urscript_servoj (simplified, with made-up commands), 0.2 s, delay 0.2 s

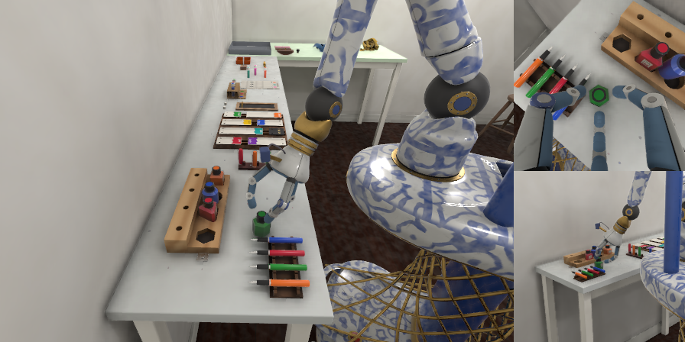R joints -8 27 27 142 -24 -17 111, 364 278 61, 25 50 -83, 58 -76 -28, 46, tips 0 -31 147, 26 16 147, -27 16 146. Torso joints 524. Base. Camera 193 695 471, 35 -75 -56, -90 -43 2
servoj([-0.1347, 0.4720, 0.4646, 2.4776, -0.4169, -0.2930, 1.9323])
rq_move(173)
set_thumb([0.000, -0.031, 0.147])
set_index([0.026, 0.016, 0.147])
set_middle([-0.027, 0.016, 0.146])
set_torso([0.524])
set_base([0.000, 0.000, 0.0000])

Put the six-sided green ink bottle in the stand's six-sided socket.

servoj([-0.1868, 0.5112, 0.4098, 2.4751, -0.3791, -0.3305, 1.8880])
rq_move(172)
set_thumb([0.000, -0.032, 0.147])
set_index([0.026, 0.017, 0.146])
set_base([0.000, 0.000, -0.0001])
